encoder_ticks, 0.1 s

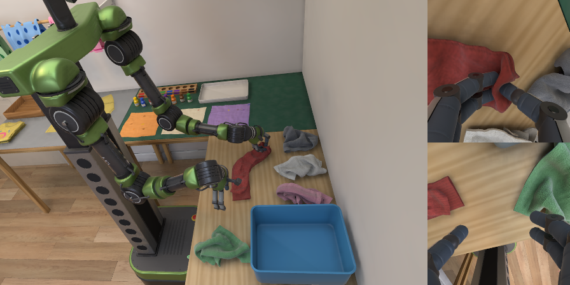R joints 11 5 115 44 -112 109, 474 -225 162, 0 0 -100, -18 -98 0, 78, tips 0 -48 146, 12 47 147, -12 47 147. L joints -19 13 78 -59 -61 -107, 639 165 49, 31 24 -92, 73 56 39, 0, tips 0 9 143, 12 -8 145, -12 -8 145. Torso joints 679. Base. Camera 651 -893 1062, -18 73 -66, 98 9 -17
2174,2101,3354,2551,771,3293,78,0,-48,146,12,47,147,-12,47,147,1833,2191,2933,1380,1358,834,0,0,9,143,12,-8,145,-12,-8,145,679,0,0,2048

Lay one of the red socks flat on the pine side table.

2174,2101,3354,2551,772,3293,78,0,-48,145,12,47,147,-12,47,147,1800,2167,2921,1246,1364,943,0,0,1,140,12,-2,143,-12,-2,143,679,0,0,2048
